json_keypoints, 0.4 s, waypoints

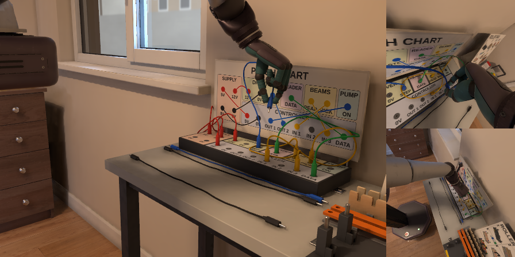R 601 -185 192, 2 5 -100, 56 -83 -3, 0, tips 15 36 125, 16 58 126, 6 44 66, -10 42 59, -22 41 53. Base. Camera -98 -701 332, 64 73 -25, 75 -66 1
{"arm": {"points": [598.5, -190.7, 311.4, 595.0, -176.2, 191.9, 606.4, -193.2, 191.2], "thumb": [15.4, 35.7, 124.8], "index": [15.7, 58.0, 126.3], "middle": [6.5, 44.2, 66.2], "ring": [-9.9, 42.0, 58.8], "little": [-21.6, 41.1, 53.4]}, "base": [0.0, 0.0, 0.000]}

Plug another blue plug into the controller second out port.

{"arm": {"points": [562.2, -163.4, 283.6, 600.3, -146.4, 170.6, 604.6, -165.9, 170.9], "thumb": [16.3, 42.6, 122.7], "index": [16.7, 50.8, 124.2], "middle": [6.5, 44.2, 66.3], "ring": [-9.9, 42.0, 58.9], "little": [-21.7, 41.2, 53.1]}, "base": [0.0, -0.1, 0.000]}
